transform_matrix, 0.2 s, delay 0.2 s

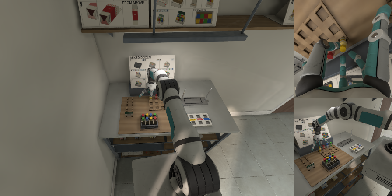R 781 3 100, -1 0 -100, 99 -13 -1, 34, tips 0 -25 147, 105 -34 136, 15 20 147, -15 20 147, -110 -36 131. Base. Camera 21 174 961, 63 -11 -77, -17 -99 0
matrix: 0.125 0.992 -0.005 0.781 0.992 -0.125 0.005 0.003 0.004 -0.006 -1.000 0.100; gripper: 0.034; thumb: 0.000 -0.025 0.147; index: 0.105 -0.034 0.136; middle: 0.015 0.020 0.147; ring: -0.015 0.020 0.147; little: -0.110 -0.036 0.131
base: 0.000 0.000 0.000

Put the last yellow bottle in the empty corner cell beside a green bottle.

matrix: 0.125 0.992 -0.001 0.781 0.992 -0.125 0.005 0.003 0.005 -0.002 -1.000 0.095; gripper: 0.030; thumb: 0.000 -0.023 0.146; index: 0.112 -0.036 0.129; ring: -0.014 0.018 0.146; little: -0.112 -0.037 0.129
